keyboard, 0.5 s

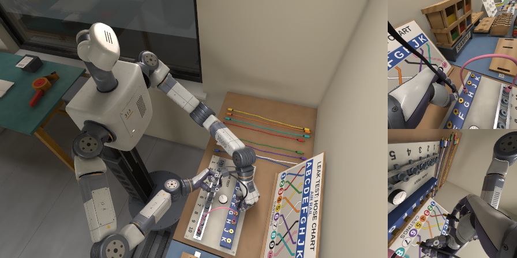R 38 1039 448, 92 27 -27, 28 0 96, 1, tips 18 35 106, 18 57 109, 6 45 63, -10 42 56, -22 42 51. L 103 1063 358, -32 93 -19, -51 0 86, 3, tips 15 -34 124, 16 -57 126, 6 -45 63, -10 -42 56, -22 -41 51. Base. Camera 1203, -7 81 58, 100 8 0

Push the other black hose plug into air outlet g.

R> a43 f27 s55 e11 x1 L> a6 f17 w1 x3
